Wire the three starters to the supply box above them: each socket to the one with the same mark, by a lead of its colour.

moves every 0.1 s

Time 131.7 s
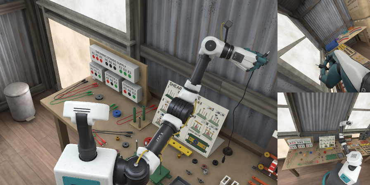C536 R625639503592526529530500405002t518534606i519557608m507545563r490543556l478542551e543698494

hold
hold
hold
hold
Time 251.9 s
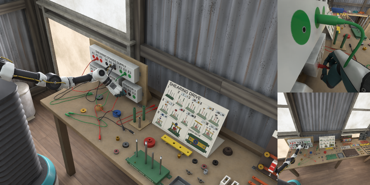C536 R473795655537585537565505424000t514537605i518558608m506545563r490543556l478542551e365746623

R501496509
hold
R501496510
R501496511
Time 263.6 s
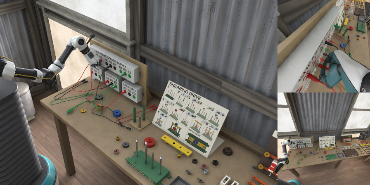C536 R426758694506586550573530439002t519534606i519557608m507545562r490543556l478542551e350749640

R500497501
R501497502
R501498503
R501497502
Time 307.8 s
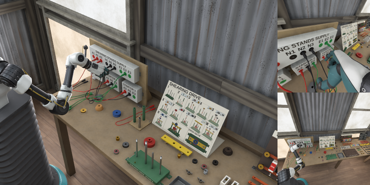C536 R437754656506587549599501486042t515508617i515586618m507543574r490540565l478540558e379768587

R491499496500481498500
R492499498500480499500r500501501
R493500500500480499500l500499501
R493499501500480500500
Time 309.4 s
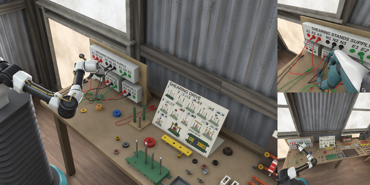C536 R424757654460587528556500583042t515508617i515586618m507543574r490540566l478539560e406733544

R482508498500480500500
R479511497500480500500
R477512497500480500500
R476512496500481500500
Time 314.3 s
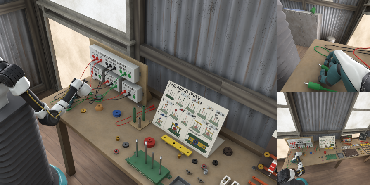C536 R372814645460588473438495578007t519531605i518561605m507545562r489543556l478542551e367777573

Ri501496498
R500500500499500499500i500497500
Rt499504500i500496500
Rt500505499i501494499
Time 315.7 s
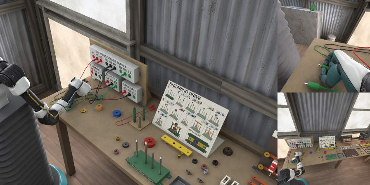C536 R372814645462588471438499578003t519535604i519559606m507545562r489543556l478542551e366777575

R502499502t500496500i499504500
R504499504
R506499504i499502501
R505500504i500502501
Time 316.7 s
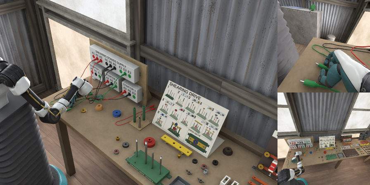C536 R375815646462588471438499578009t519531604i518563606m507545562r489543556l478542551e367777577

R499501501t499503502i500498503m500498512r501497510l501497509
Ri500498502
Ri500497502
R500502499t498503501i500496501
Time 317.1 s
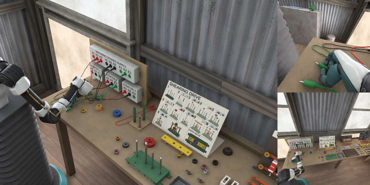C536 R375814647462588471438499578004t519533606i518561607m507543574r490540565l479539560e367777577

hold
Rt498503500i500496500
Rt499501499i500498499
Rt499505497i501494497m500500498r500501498l500500498
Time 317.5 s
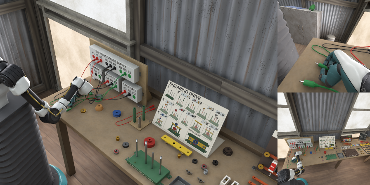C536 R375814647462588471438499578002t519534606i518559607m507543574r490540566l479539560e367776577

Rt500509495i502491495m500500497r500500497l501500497
Rm500500497
Rm500500497r500500497l501501497
Rm500500497r500500497
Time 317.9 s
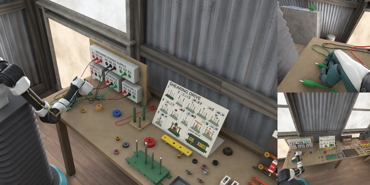C536 R375814647462588471438499578000t519536605i519558606m507543571r491540562l479540557e367777577

Rm500500497l500500498
Rm500500497r500500497l500500498
hold
Ri501491497m500500497r500501497l500501498
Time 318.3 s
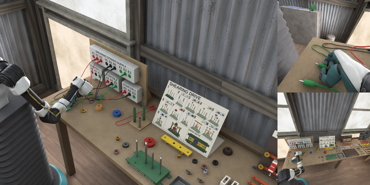C536 R375814647462588471438499578000t519536605i519558606m507543567r491540559l479540554e367777577

hold
R500495500
R502485502m500501498r499501499l500501498
R505473504500501500500t500507497i501493496
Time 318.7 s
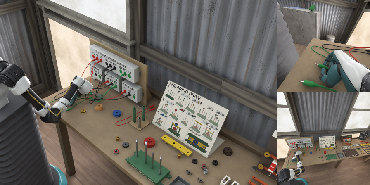C536 R376811647462588471438499578000t518536605i518558607m507544564r490541557l478541552e368776577

R508466504500504499500t500503499i501496498m500501498r499501499
R510467501500509500500t500502499m500501499r500501499
R511470499500515500500r500502499
R512472496500519500500t501504499
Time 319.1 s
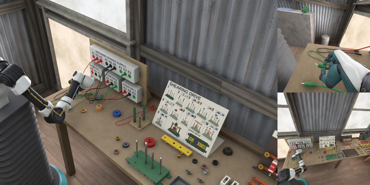C536 R380799648459588476450500587002t518535606i519558608m507545563r490543556l478542551e376773572

R512473496500520500500
R512474496500520501500i500497498
R512475497500520501500
R511478497500520500500t500504498i500496498
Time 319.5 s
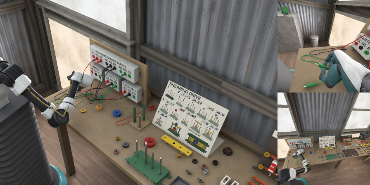C536 R386789647453588489477500597002t518535606i518558608m507545563r490543556l478542551e386765558

R510480497500520500500t500503498i501496498
R508485498500520500500t500504498
R508488499500520500500
R507491499500520500500t501503499
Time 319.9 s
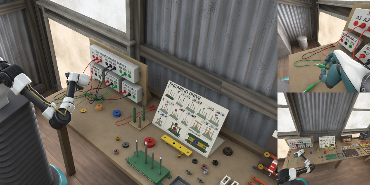C536 R389783646452588502505500600002t518535606i519558608m507545563r490543556l478542551e392755545

R506493500500520500500
R505495500500520500500
R505495500500520500500t500504498
R505495500500520500500
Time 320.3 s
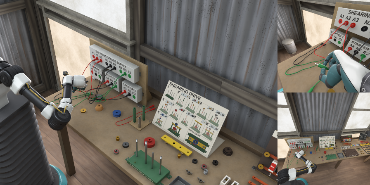C536 R392781646454588515532500595002t518535606i519558608m507545563r490543556l478542551e394747537

R505495501500520500500
R505495501500521500500
R504495501500521500500
R504496500500521500500
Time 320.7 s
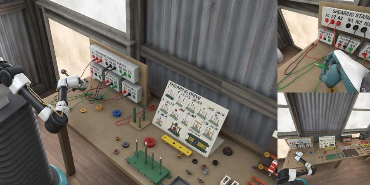C536 R395779647461588528558500581002t518535605i519558608m507545563r490543556l478542551e391750533

R505496499500520500500t501504499i501495498
R507496498500520499500
R508497497500520499500
R508498495500520500500t501505498
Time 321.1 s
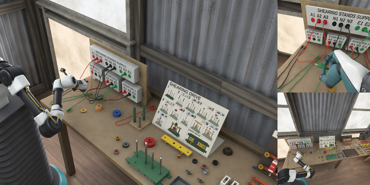C536 R398778646470588538579500562002t518535606i519558608m507545563r490543556l478542551e382760535

R510498493499520500500t501506497i501494497
R511499491499520500500t501505498i500495498
R511499490500520500500
R511499490500520500500t501506498i501494497
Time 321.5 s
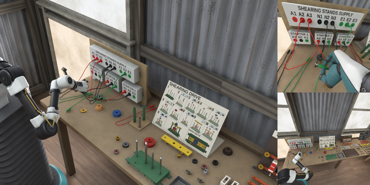C536 R404778642481587545593500538002t518535606i518558608m507545563r490543556l478542551e373767537

R511499490500520499500t501504498i501496497
R512499490499520499500t501505498i501495497
R512500490499520500500t501506498i501494497
R514500490500520500500t501505498i501495498
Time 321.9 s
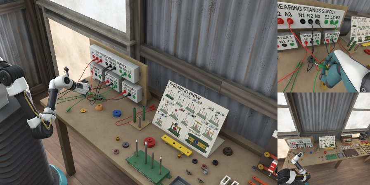C536 R409778637495588548599500510002t518535606i519558608m507545563r490543556l478542551e365774543

R515501488500520500500t500504498i500496498
R516501487499521500500
R517500487499520500500
R517501487500520499500i501495497
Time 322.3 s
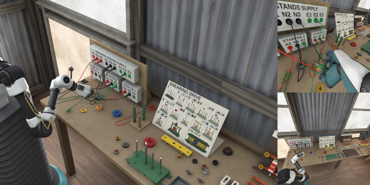C536 R416779632507588547599501485002t518535606i518558608m507545563r490543556l478542551e362776548

R518501486500520499500
R521502486500520500500i501496498
R526502486499520500500
R529504487499518500500
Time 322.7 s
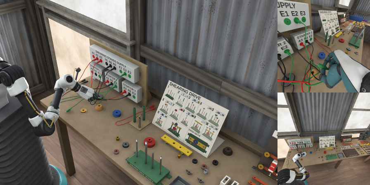C536 R426780626520588544591500458002t518535606i519558608m507545563r490543556l478542551e366775550

R529505490500513500500
R529506492500510500500
R528506493500509499500
R528506493500508499500
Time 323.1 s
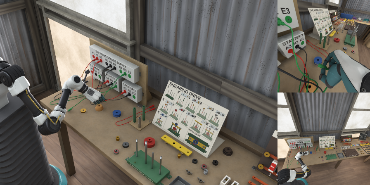C536 R440784622528588540582500442002t518535606i519558608m507545563r490543556l478542551e374770548

R529506494500507500500
R529506495500506501500
R530506495500506500500
R530506497501505501500
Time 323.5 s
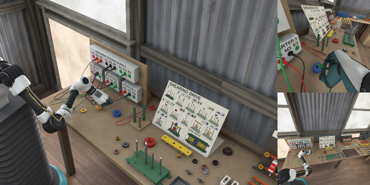C536 R452787619530588537576501435002t518535606i519558608m507545563r490543556l478542551e381766548

R529507501503504503500
R529507504504503504500
R529508506505503504500t501505498i501495497
R532509510507502505500t501506497i501494496
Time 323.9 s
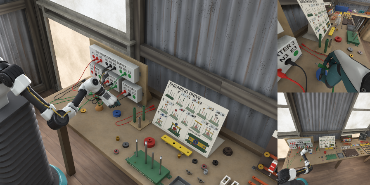C536 R465791621527587541573510432002t519535606i519558608m507545563r490543556l478542551e387763552

R537511518510500508500t501507497i501493496
R538510523510499508500t500509497i501492496
R534508526508499506500t501509496i502491495
R527505525504500503500t500510496
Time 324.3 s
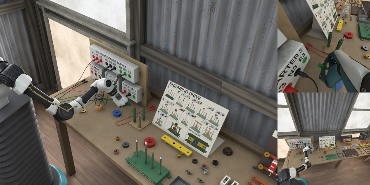C536 R479795630518583552571526435001t519535606i519558608m507545563r490543556l478542551e391761566

R521502523
R513500517
hold
R500498501t501507496i501492495
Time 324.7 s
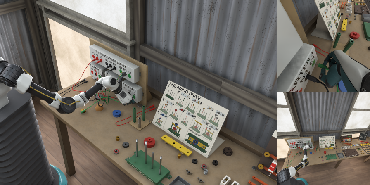C536 R484796636518584552571526435001t518536606i519558608m507545563r490543556l478542551e392759579

Rt501504498i501495497
Rt500503499i500496498
hold
R499497501501499500500
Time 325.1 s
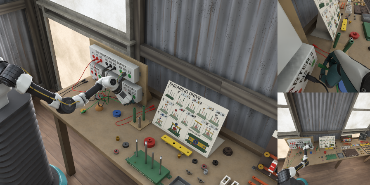C536 R484796636518583552571526435002t518535606i518558608m507545563r490543556l478542551e392759579

R500497502t500504498
R500497502
R500497502500500499500
R501497502
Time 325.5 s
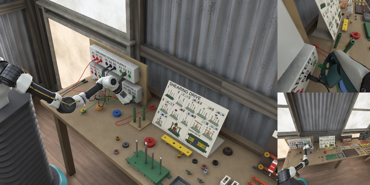C536 R485795637518583553572526435002t518535606i518558608m507545563r490543556l478542551e392759579

R501497502
R501496502
R502495501
hold
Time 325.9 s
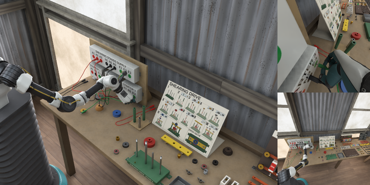C536 R486795638518583553572526435002t518535606i518558608m507545563r490543556l478542551e393758581

hold
Rt501505498i501495497
Rt501506497i501494496
Rt501508497i501493496
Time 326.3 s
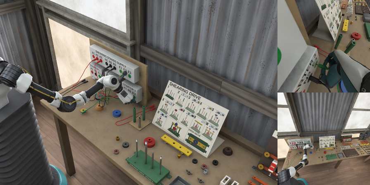C536 R486795638518583553572526435002t518535606i518558607m507545563r490543556l478542551e393758581

Rt501508496i501492496
Rt502509496i502491496
Rt502510495i502491495
Rt502514493i503487492m500500501r500499501l500500501
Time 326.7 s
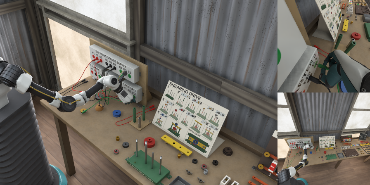C536 R486795638518583553572526435001t518535606i519558608m507545563r490543556l478542551e393758581

R500497502t502521487i504480486
R501497503t503522486i505480485
R501497504t503520488i505481487m500500499r500501499l500500499
R501497505t503522486i505479485
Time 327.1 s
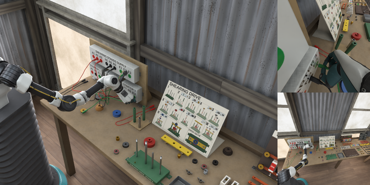C536 R487794638518583553572526435000t518536606i518558608m507545563r490543556l478542551e393757582

R501498505t504524483i506477482
R501498506t504525483i506476481
R501497507
R502497508t504524483
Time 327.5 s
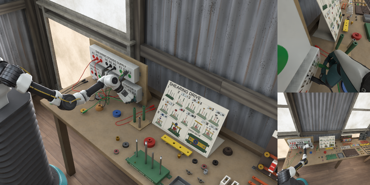C536 R487795639518583553572526435000t518537605i518558608m507545562r490543556l478542551e393757584

R502497509
R502497509
R502497509
R502497509
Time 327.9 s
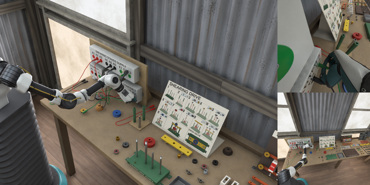C536 R488795640518583552571526435000t518537605i518558608m507545562r490543556l478542551e393756586

hold
hold
R500498504t503522485i505477483
R499498500t503518489i505480487
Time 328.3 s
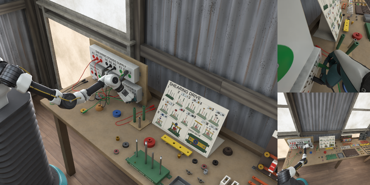C536 R488795640518583553572526435000t518537605i518558608m507545562r490543556l478542551e393756586

R498498499t502515491i504483489
R498498499t502511494i503487493
Rt500504498i501495498
R497498500t500499500i500501500
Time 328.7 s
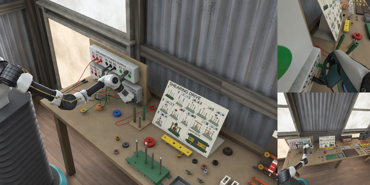C536 R488794640518583553572526435001t518536606i518558608m507545562r490543556l478542551e393757585

R490497493t500497500i500503500
R481494483499500500500t500496500i500504500
R473487475496500498500
R469479473494499497500m500499502r500499502l500499501
